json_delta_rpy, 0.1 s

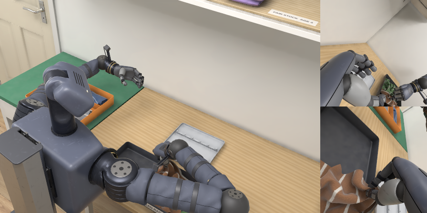R 387 -154 95, 25 -5 -97, 19 98 0, 0, tips 15 38 125, 17 52 126, 6 45 63, -10 43 56, -22 42 51. L 568 181 251, -57 -81 -9, -82 58 0, 52, tips 15 -13 124, 21 -80 125, 4 -80 125, -12 -81 122, -28 -83 109. Camera -426 -714 1183, 63 46 -62, 62 -78 5

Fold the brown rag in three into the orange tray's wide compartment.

{"right": {"position": {"x": 0.0, "y": 0.2, "z": 0.8}}}
